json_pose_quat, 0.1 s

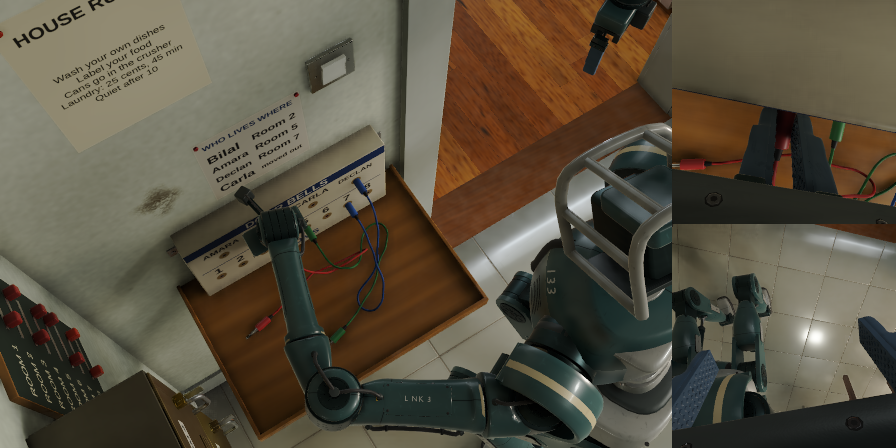R 244 -334 438, 0 0 -100, 0 -100 0, 110. L 613 187 161, 34 -16 -93, -42 -91 0, 13. Base. Camera 109 535 1536, 27 -29 -92, -82 -57 -7
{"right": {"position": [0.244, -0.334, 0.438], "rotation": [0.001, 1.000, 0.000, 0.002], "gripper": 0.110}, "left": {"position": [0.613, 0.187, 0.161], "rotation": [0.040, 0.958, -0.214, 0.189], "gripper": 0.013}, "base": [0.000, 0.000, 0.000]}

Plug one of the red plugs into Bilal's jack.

{"right": {"position": [0.247, -0.335, 0.437], "rotation": [0.000, 1.000, 0.000, 0.000]}, "left": {"position": [0.618, 0.185, 0.162], "rotation": [0.044, 0.953, -0.216, 0.210], "gripper": 0.000}, "base": [0.000, 0.000, -0.001]}
